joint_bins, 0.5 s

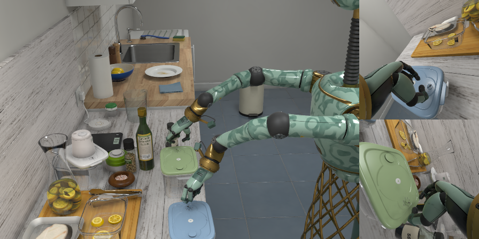R joints 96 22 62 54 80 40 -159, 594 -181 150, 10 -28 -96, 94 33 0, 15, tips 15 20 91, 14 58 91, 5 37 55. L joints 100 0 39 59 85 57 -57, 552 118 107, 14 -11 -98, -60 -80 0, 7, tips 15 -26 89, 15 -55 92, 5 -37 54. Torso joints 790. Camera 552 1121 865, 2 -90 -43, -100 -1 -4

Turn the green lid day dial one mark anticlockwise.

163 152 124 186 119 149 154 90 128 127 127 128 129 128 128 127 131 170 144 129 189 130 138 147 89 127 133 128 127 124 128 128 128 132 128
